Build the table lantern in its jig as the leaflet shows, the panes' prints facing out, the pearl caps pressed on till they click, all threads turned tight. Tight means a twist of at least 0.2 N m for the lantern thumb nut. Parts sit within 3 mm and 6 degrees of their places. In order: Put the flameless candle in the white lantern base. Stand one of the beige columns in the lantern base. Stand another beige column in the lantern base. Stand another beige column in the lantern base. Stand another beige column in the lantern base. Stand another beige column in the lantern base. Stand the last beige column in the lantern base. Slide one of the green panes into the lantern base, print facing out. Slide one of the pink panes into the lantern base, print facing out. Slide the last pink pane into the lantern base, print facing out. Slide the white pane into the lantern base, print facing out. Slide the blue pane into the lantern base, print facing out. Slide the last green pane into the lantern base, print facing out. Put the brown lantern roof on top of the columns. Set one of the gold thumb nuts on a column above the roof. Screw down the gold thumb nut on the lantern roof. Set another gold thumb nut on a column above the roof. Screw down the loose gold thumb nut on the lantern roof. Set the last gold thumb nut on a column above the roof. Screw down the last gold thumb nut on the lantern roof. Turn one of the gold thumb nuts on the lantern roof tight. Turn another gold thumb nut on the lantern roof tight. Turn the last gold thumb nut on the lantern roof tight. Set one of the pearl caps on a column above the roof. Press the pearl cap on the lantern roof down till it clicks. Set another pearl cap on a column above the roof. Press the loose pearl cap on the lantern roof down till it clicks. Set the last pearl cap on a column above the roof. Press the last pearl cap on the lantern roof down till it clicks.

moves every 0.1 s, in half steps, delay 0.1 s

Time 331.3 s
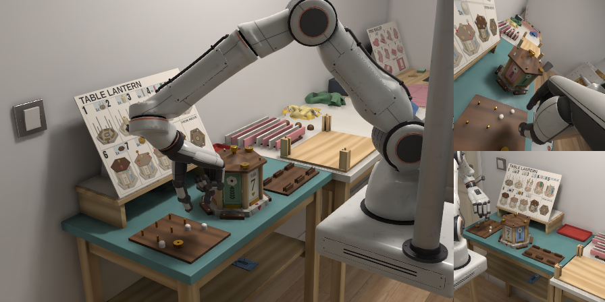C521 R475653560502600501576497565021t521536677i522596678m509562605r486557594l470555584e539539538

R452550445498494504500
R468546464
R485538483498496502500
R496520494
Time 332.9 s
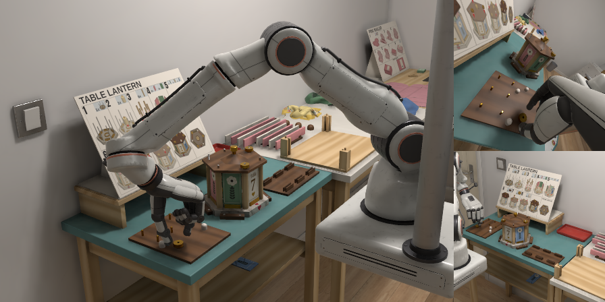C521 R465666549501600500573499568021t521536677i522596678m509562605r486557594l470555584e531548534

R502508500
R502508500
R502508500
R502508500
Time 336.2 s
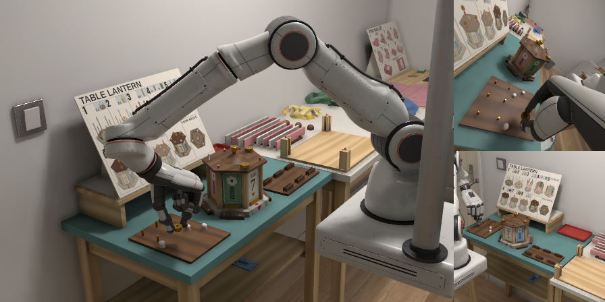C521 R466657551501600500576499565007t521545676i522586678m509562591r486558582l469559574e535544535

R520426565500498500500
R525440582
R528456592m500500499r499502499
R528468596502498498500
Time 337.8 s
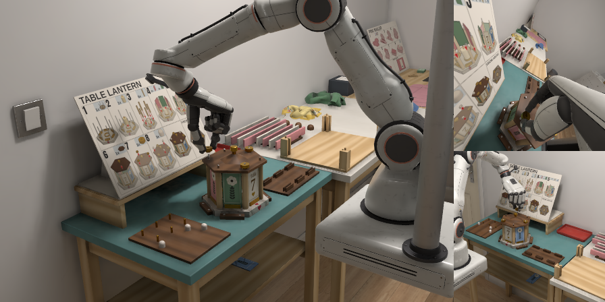C521 R483631616501600499573500568008t521545676i522586678m510564589r485561580l469560572e553530558

R502498500
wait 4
Rt502510498
R504500500
R504504500
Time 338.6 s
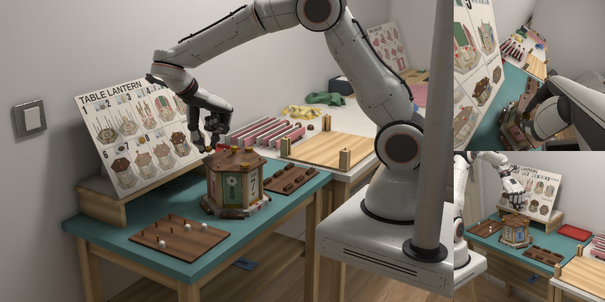C521 R483631616501600500573499568008t522545676i522586678m510564589r485561580l469560572e553530558

R504508500
R502506500
R502504500
R502504500
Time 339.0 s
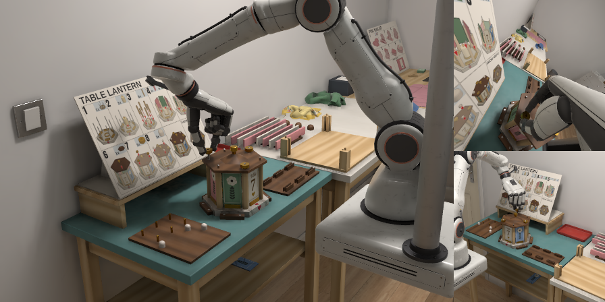C521 R483633616501600500573499568008t522545677i522586678m510564589r485561580l469560572e553530558

R504506500
R504508498
R502510498
R502510500
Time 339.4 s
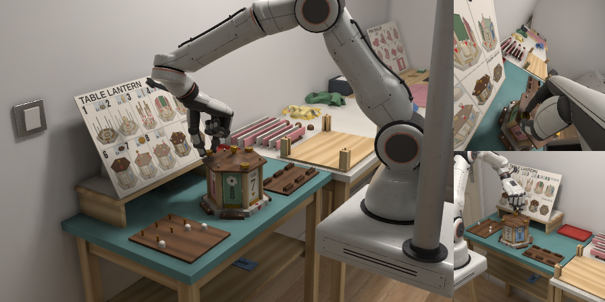C521 R483635616501600500573499568008t522545677i522586678m510564589r485561580l469560572e552530559

R502508500
R502504500
R502496500
hold
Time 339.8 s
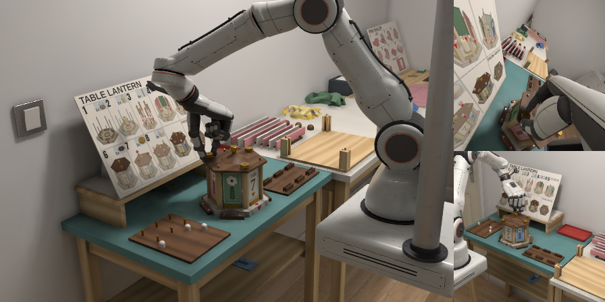C521 R483636616501600500573499568008t522546676i522586678m510564589r485561580l469560572e552531559

R502498500
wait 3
Rt501509498i502491498m500500501r500500501l500500501
Rt500499500i500501500m500500503r500499502l500499502
Rt499495500i500505500m500499504r500499503l501499503
Rt495496500i505504500m500499504r500499503l501499503
Rt488500500i511500500m500500503r500500503
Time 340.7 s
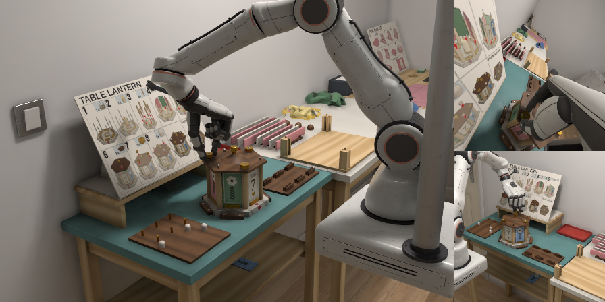C521 R483636616501600500573500568011t522544677i522589678m510564591r486560582l469559574e552531559

Rt484506500i515494500m500500503l501500502
Rt486508500i513492500r500500502
Rt494509500i505492499m500500502l501500502
Rt503510499i498490498r500499502
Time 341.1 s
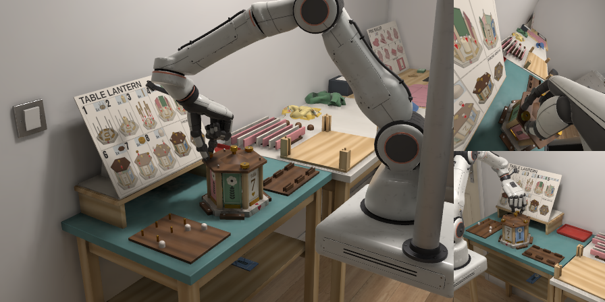C521 R483636616501600500573500568006t505547677i538585679m510563595r486560585l469558577e552531559

Rt509511499i494489497m500500501
Rt510507499m500500501
Ri495493498l500500501
Rt510505499m500500501
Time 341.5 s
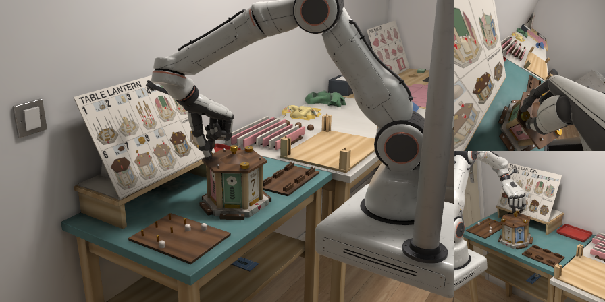C521 R483636616501600500573499568000t507553677i537580678m510563597r486559587l469558579e552531559

Rt511505499i495493497r500500501
Rt512506498i494493496
Rt513507497i493493496
Rt513508497i493492496m500500501
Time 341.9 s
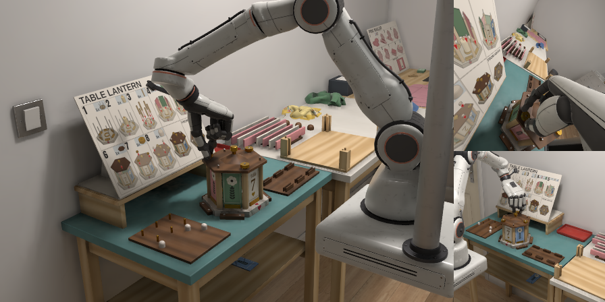C521 R483636616501600500573499568003t510549677i532583678m510563597r486559588l469558579e552531559

Rt513510497i494491497
Ri496489497
Rt506500500i497500500
Rt503497500i498502500
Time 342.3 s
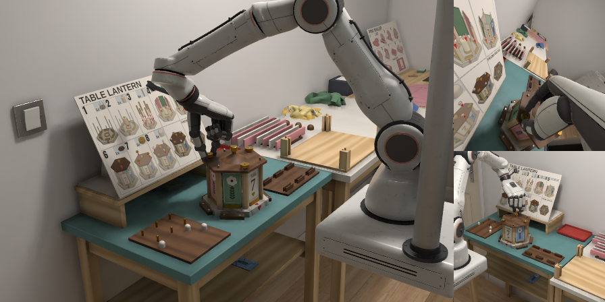C521 R484636616501600500573499568008t519546677i523587679m510563598r486559588l469558579e552531559

Rt502496500i500504500
Rt499497499i503502499
Rt492500500i509500500
Rt485504500i514496500
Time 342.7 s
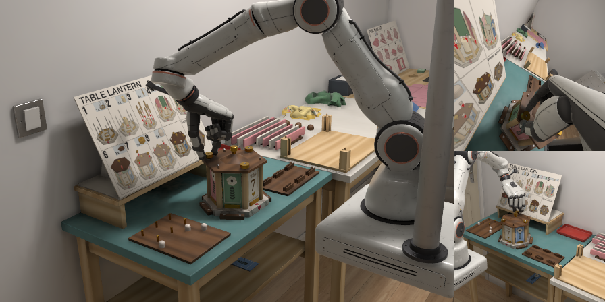C521 R483636616501600500573499568014t521542676i524590678m510563598r486559588l469558579e552531559

Rt484508500i514493500
Rt490509499i508492499
Rt500510500i501491499
Rt507511499i495489498
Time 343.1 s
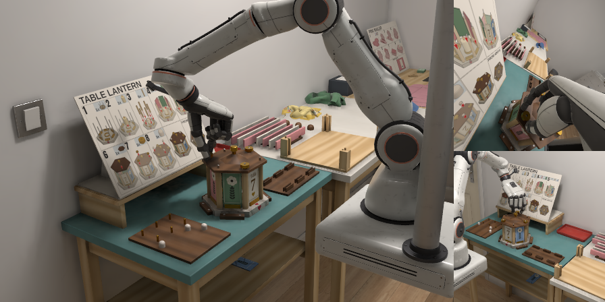C521 R483636616501600500573500568002t504550676i540582678m510563598r486559588l469558579e552531559

Rt509511499i494489497
Rt510506499i495492497
Ri495493497
Rt511506499i495493497
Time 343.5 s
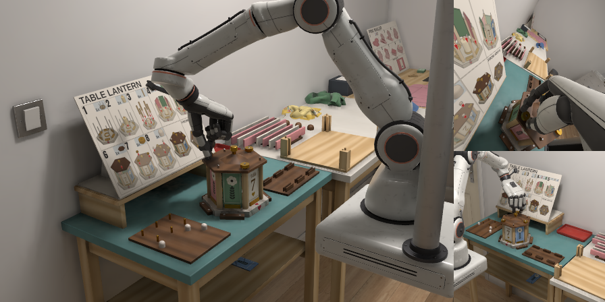C521 R483636616501600500573499568000t507552677i536581678m510563598r486559588l469558579e552531559

Rt511506498i494493497
Rt512507497i494492496
Rt512508497i493492496
Rt512509497i494491497
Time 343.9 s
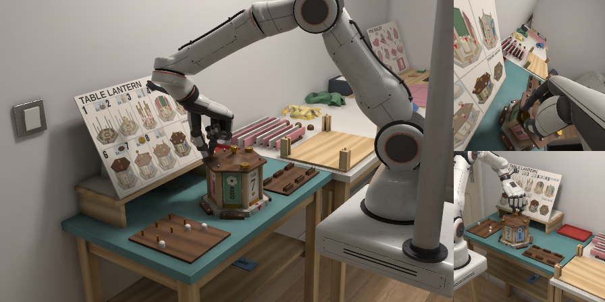C521 R484636616501600500573499568005t513548677i530584678m510563598r486559588l469558579e552531559

Rt510510497i495490497
Rt508511497
Rt503498500i498501500
Rt502495500i499504500
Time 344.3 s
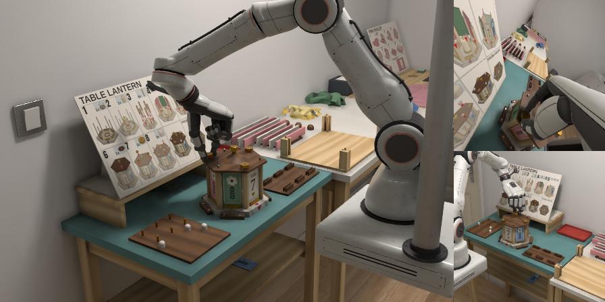C521 R484636616501600500573499568007t521546677i523586679m510563598r486559588l469558579e552531559

Rt500495500i500504500
Rt494498500i506502500
Rt487503500i512498500
Rt484507500i515494500
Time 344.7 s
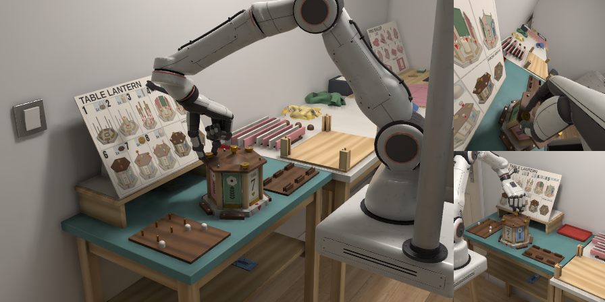C521 R483636616501600500573499568014t518542677i526590679m510563598r486559588l469558579e552531559

Rt488509499i512492499
Rt496509499i504492499
Rt504510499i497490498
Rt509511499i494489497
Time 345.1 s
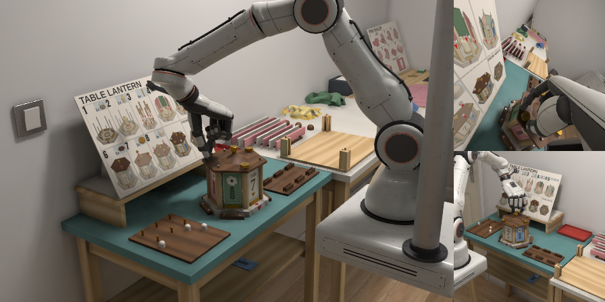C521 R483636616501600500573500568000t505552676i539581678m510563598r486559588l469558579e552531559

Rt510506500i495492498
hold
Rt510505499i495493497
Rt511506499i494493497
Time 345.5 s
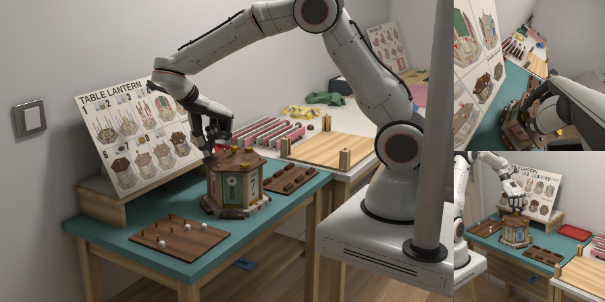C521 R483636616501600500573500568000t507552677i536580679m510563598r486559588l469558579e552531559

Rt512506498i493493497
Rt513507497i493493496
Rt513508497i493492496
Rt513510497i495490496
